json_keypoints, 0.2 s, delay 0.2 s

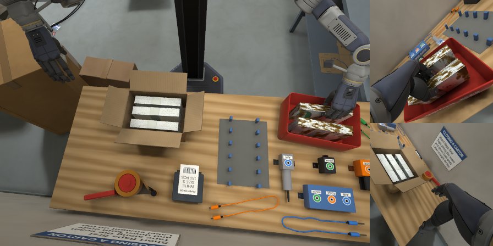R 404 -415 326, 0 0 -100, 90 43 0, 96, tips 15 -12 123, 21 106 124, 4 106 125, -13 107 122, -28 104 102. L 456 576 121, 0 0 -100, -99 17 0, 25, tips 16 -27 124, 20 -68 125, 4 -67 126, -12 -66 122, -28 -66 110. Base. Camera 811 64 926, -32 -7 -94, -6 100 -5
{"right": {"points": [404.6, -414.5, 446.3, 351.9, -439.5, 326.5, 456.9, -390.1, 326.2], "thumb": [14.9, -12.0, 123.1], "index": [21.1, 105.7, 124.2], "middle": [4.0, 106.3, 125.3], "ring": [-12.5, 106.7, 121.6], "little": [-28.2, 104.4, 102.2]}, "left": {"points": [456.5, 576.1, 241.3, 434.1, 579.6, 121.3, 478.7, 571.9, 121.3], "thumb": [15.6, -26.9, 123.8], "index": [20.3, -67.7, 124.7], "middle": [4.3, -66.7, 125.6], "ring": [-12.4, -66.1, 121.8], "little": [-27.6, -65.6, 109.6]}, "base": [0.0, 0.0, 0.000]}

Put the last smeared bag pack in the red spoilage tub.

{"right": {"points": [404.6, -414.9, 446.4, 351.8, -439.7, 326.5, 456.7, -390.2, 326.2]}, "left": {"points": [455.8, 575.6, 240.0, 433.6, 579.2, 120.0, 478.0, 571.5, 120.0], "thumb": [15.5, -25.9, 123.9], "index": [20.3, -67.8, 124.8], "middle": [4.3, -67.2, 125.6], "ring": [-12.4, -66.6, 121.8], "little": [-27.5, -65.7, 109.6]}}
